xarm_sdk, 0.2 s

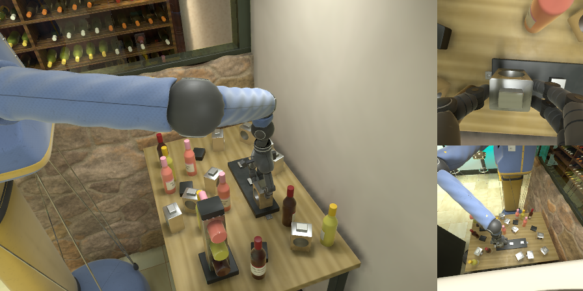R 835 -250 110, 0 -1 -100, 0 100 -1, 62, tips 0 -42 177, 15 42 178, -15 43 178. Base. Camera 464 -1070 1010, 20 77 -61, 95 -31 -8
arm.set_servo_cartesian([834.9, -249.6, 109.7, -179.3, -0.1, 179.7])
arm.set_gripper_position(345)
arm.move_thumb(0.0, -41.9, 176.6)
arm.move_index(15.2, 42.4, 178.3)
arm.move_middle(-15.2, 42.6, 178.3)
base.move(0.0, 0.0, 0.0)

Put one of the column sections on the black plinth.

arm.set_servo_cartesian([835.1, -249.5, 106.6, -179.3, 0.0, 179.8])
arm.set_gripper_position(262)
arm.move_thumb(0.0, -19.9, 171.6)
arm.move_index(15.2, 23.8, 175.1)
arm.move_middle(-15.2, 25.0, 175.3)
base.move(0.0, 0.1, 0.0)
